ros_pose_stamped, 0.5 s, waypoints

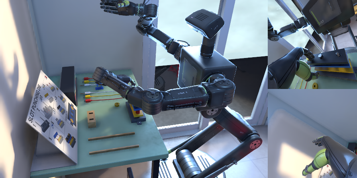R 469 -206 564, 85 51 17, 51 -86 2, 96, tips 15 -12 123, 21 106 124, 4 106 125, -13 107 122, -28 104 102. L 410 -70 126, -26 -14 -96, 83 48 -29, 49, tips 15 -13 124, 24 -80 126, 8 -75 124, -10 -40 66, -22 -39 60. Camera 608 1001 815, -18 -83 -52, -98 21 0
right_pose: {position: {x: 0.4692, y: -0.2059, z: 0.5640}, orientation: {x: -0.619, y: -0.177, z: -0.740, w: 0.197}}
right_gripper: {position: 0.0960}
right_thumb: {thumb_x: 0.0150, thumb_y: -0.0120, thumb_z: 0.1231}
right_index: {index_x: 0.0211, index_y: 0.1056, index_z: 0.1242}
right_middle: {middle_x: 0.0040, middle_y: 0.1063, middle_z: 0.1253}
right_ring: {ring_x: -0.0125, ring_y: 0.1067, ring_z: 0.1216}
right_little: {little_x: -0.0281, little_y: 0.1044, little_z: 0.1022}
left_pose: {position: {x: 0.4095, y: -0.0696, z: 0.1262}, orientation: {x: -0.496, y: -0.856, z: 0.126, w: 0.076}}
left_gripper: {position: 0.0494}
left_thumb: {thumb_x: 0.0154, thumb_y: -0.0128, thumb_z: 0.1244}
left_index: {index_x: 0.0236, index_y: -0.0797, index_z: 0.1256}
left_middle: {middle_x: 0.0080, middle_y: -0.0747, middle_z: 0.1241}
left_ring: {ring_x: -0.0097, ring_y: -0.0399, ring_z: 0.0659}
left_little: {little_x: -0.0215, little_y: -0.0388, little_z: 0.0596}

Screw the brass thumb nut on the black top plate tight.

right_pose: {position: {x: 0.4690, y: -0.2074, z: 0.5638}, orientation: {x: -0.618, y: -0.176, z: -0.740, w: 0.197}}
left_pose: {position: {x: 0.4194, y: -0.1135, z: 0.1250}, orientation: {x: -0.495, y: -0.856, z: 0.125, w: 0.075}}
left_gripper: {position: 0.0526}
left_thumb: {thumb_x: 0.0154, thumb_y: -0.0129, thumb_z: 0.1244}
left_index: {index_x: 0.0231, index_y: -0.0818, index_z: 0.1252}
left_middle: {middle_x: 0.0059, middle_y: -0.0791, middle_z: 0.1254}
left_ring: {ring_x: -0.0098, ring_y: -0.0403, ring_z: 0.0651}
left_little: {little_x: -0.0213, little_y: -0.0387, little_z: 0.0596}
